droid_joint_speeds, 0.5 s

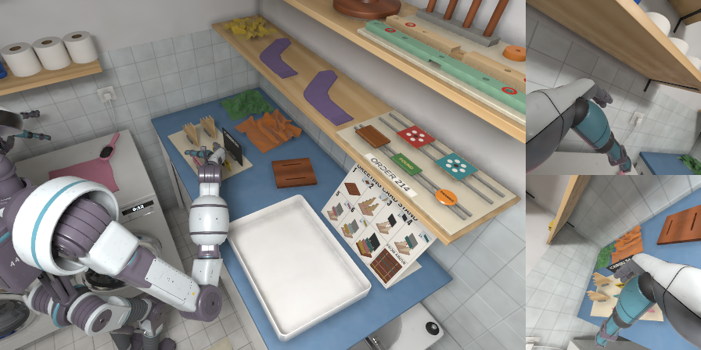R joints 10 29 -2 123 41 -54 89, 637 -190 242, 42 87 -27, 82 -49 -29, 119, tips 21 -14 152, 30 130 154, 6 130 155. L joints -22 32 39 126 46 -26 59, 500 545 292, 83 -42 -37, -54 -75 -37, 119, tips 21 14 152, 30 -130 154, 6 -130 154. Torso joints 568. Base. Camera -285 -793 1201, 65 23 -72, 33 -95 0

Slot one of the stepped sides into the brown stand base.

[0.00, 0.00, 0.00, 0.00, 0.00, 0.00, 0.00, 0.00, 0.000, 0.000, 0.000, 0.000, 0.000, 0.000, 0.000, 0.000, 0.000, 0.00, 0.00, 0.00, 0.00, 0.00, 0.00, 0.00, 0.00, 0.000, 0.000, 0.000, 0.000, 0.000, 0.000, 0.000, 0.000, 0.000, 0.000, -0.009, -0.033, 0.258]
